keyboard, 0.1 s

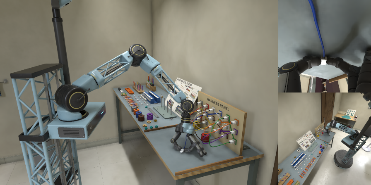R 242 715 1089, -14 92 -36, 85 -7 -52, 12, tips 0 -21 155, 30 123 159, 0 14 158, -30 119 162. Base. Camera 719, -1 29 96, 100 4 0

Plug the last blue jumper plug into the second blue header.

> r4 x12 thumb 0 1 0 index 0 -1 1 middle 0 -1 -1 ring 0 -2 2
